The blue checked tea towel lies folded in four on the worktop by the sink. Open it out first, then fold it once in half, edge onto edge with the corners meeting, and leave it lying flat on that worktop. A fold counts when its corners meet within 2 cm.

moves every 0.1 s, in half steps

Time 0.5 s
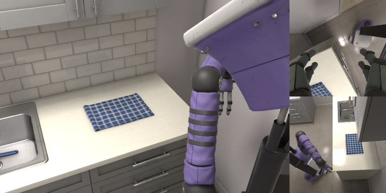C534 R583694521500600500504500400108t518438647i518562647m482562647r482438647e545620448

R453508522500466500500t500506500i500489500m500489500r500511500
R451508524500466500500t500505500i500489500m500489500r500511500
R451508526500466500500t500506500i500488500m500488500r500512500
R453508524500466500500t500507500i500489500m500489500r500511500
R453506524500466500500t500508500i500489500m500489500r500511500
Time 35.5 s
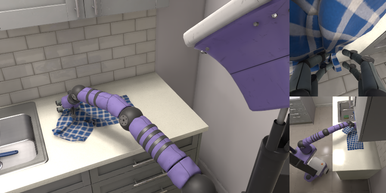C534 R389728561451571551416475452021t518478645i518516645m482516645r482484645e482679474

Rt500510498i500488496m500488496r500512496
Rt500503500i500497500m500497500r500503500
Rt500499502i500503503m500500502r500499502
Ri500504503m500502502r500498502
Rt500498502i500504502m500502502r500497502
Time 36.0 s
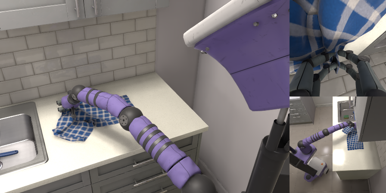C534 R389728561451571551416475452006t518486644i518508644m482509644r482490644e482679474

Rm500502501
Ri500503501m500502501
Rm500502501r500498501
R502494500i500502501
R510474496498500496500t500498501i500503501m500503501r500497501
R520452489496500492500t500496501i500507501m500507501r500494501
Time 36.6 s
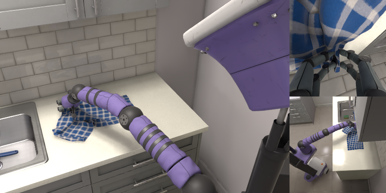C534 R390726561452572550415476452013t518484646i518512646m482512646r482487646e483677474

R537436483492500488500t500495501i500508501m500508501r500492501
R555434482487500486500i500507501e534444503
R576444485487500482500m500504500e546440506
R588462487487502480500
R592478489485502481500
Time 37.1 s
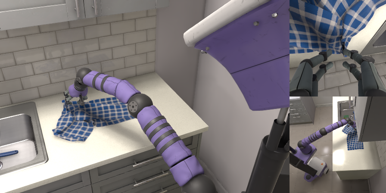C534 R407711556463582543412484455026t518479647i518521647m482521647r482479647e493661474

R596488492485502483500
R600494494485502483500
R600496492485502481500
R598500494485500481500
R598504498483500483500
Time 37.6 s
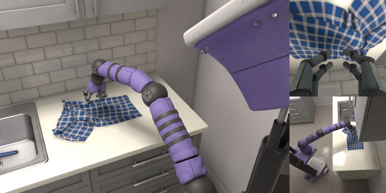C534 R434710554478592531410493458026t518479647i518521647m482521647r482479647e506650475

R598508500483502485500
R596516502483502485500
R594524507481500485500
R592530509481500485500
R588534511482500487500
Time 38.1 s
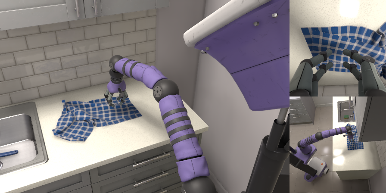C534 R461716555492598516409499459026t518479647i518521647m482521647r482479647e516649478

R580532511482500489500
R566530512480500491500
R548522508482500491500
R524512503490500494500
hold
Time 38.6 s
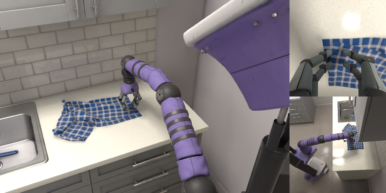C534 R477722557500600500409500459026t518479647i518521647m482521647r482479647e519658484

hold
hold
R496514502
R494530502
R494540502500502500500e504518510
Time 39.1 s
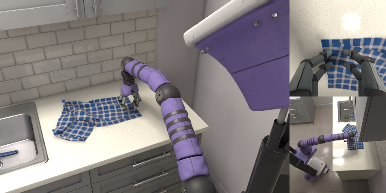C534 R477726557500600500409500459026t518479647i518521647m482521647r482479647e518659485

R496538502e504516510
R498530502
R498520500
R498510500
hold
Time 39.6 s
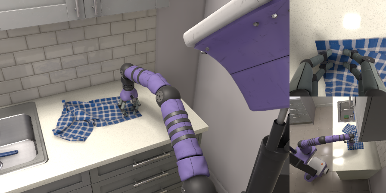C534 R476733557500600500408500460026t518479647i518521647m482521647r482479647e519662486

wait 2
R500502500
R500504500
hold
R500504500
R506506498
R516506491498498500500
R529504483i500501500
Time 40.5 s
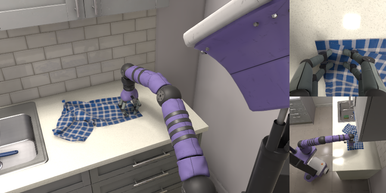C534 R477733556500600500409500459025t518479647i518521646m482521646r482480646e520660486

R541504476
R551504470500500500500
R561504466r500498501
R567504464
R567504462
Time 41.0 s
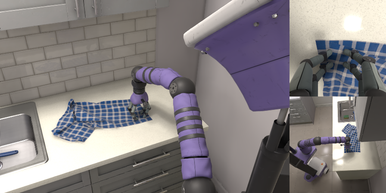C534 R491733549500600500409500459026t518479647i518521646m482521646r482480646e533647480

R567504464i500500501r500498501
R569504467
R571504471
R573504475r500498501
R573504479
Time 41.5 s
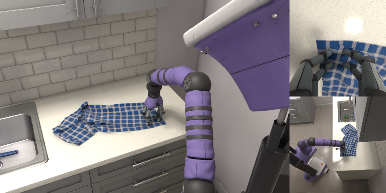C534 R509733540500600500409500459026t518479647i518522647m482521646r482480647e544638472

R573504483i500499500r500497501
R576504487
R576504491
R576504495
R576504497
